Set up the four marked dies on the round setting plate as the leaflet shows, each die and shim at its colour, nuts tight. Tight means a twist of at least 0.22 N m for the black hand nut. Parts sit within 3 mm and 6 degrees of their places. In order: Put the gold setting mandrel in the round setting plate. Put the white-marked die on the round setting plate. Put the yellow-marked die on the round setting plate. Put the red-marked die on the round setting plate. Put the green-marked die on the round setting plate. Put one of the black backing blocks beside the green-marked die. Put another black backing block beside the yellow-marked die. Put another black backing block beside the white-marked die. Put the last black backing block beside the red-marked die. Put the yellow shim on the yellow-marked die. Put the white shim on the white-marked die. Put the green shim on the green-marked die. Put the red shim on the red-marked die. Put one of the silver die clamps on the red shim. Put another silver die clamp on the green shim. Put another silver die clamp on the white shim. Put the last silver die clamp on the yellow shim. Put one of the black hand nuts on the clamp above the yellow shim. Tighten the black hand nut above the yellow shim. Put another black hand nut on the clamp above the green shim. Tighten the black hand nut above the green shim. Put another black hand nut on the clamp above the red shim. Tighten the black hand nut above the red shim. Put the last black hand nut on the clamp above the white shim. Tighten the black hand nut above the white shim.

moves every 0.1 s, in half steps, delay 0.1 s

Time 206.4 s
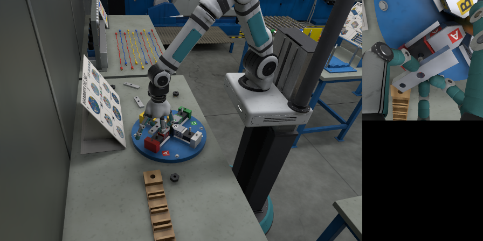C538 R489677460500600500586500449023t500479632i599468639m509516632r491517632l401468639e552540489

Ri512497491l489496491
Ri509497492l491497492
hold
hold
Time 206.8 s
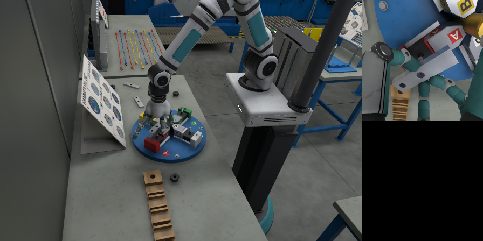C538 R489677460500600500586500449023t500479632i610464630m509516632r491517632l390464630e552540489

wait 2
R501500503
R502504501499500497500
R502508501500500496500
R502508501
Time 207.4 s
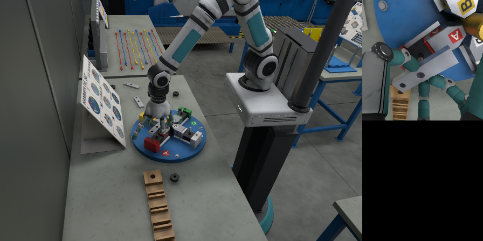C538 R489678460502600500586499449023t500479632i610464630m509516632r491517632l390464630e551541489

R500508500
R501508503498500499500
R501508503
R501508503
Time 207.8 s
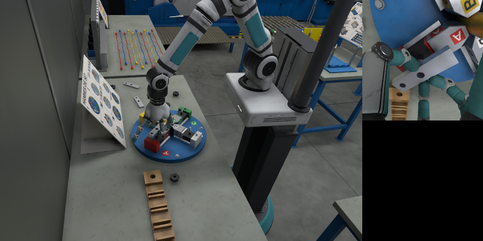C538 R489680460503600500586497449023t500479632i610464630m509516632r491517632l390464630e549542488

R504508502
R504508502
R502508501
R501508503
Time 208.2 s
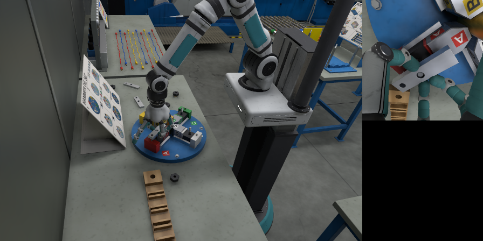C538 R489683460503600500586497449023t500479632i610464630m509516632r491517632l390464630e548543487

R501508503
R503508504
R502508501
R502508501
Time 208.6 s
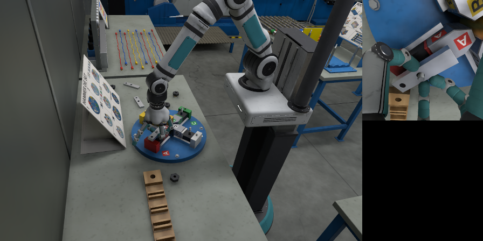C538 R489685460503600499586497449023t500479632i610464630m509516632r491517632l390464630e546544487

R501508503
R503506504
hold
hold
